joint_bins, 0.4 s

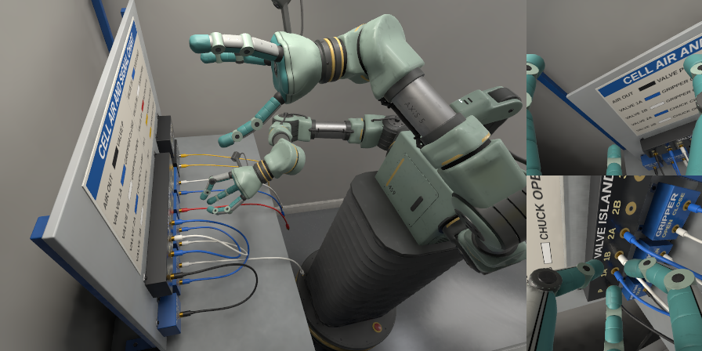R joints 82 22 -66 104 61 -102 -63, 678 -54 1137, 88 12 -46, -47 33 -82, 26, tips 0 -21 147, 18 10 147, -18 10 147. L joints 139 11 -95 67 -138 82 -51, 655 41 1535, 98 0 -17, 0 -100 0, 142, tips 0 82 147, 71 -41 147, -71 -41 147. Torso joints 359. Base. Camera 675 392 1732, -20 -64 -74, -97 21 8

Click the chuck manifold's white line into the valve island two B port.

138 124 128 139 186 76 213 46 128 128 128 128 128 128 128 128 128 128 128 128 128 128 128 128 255 128 128 128 128 128 128 128 128 128 128 128 128 128
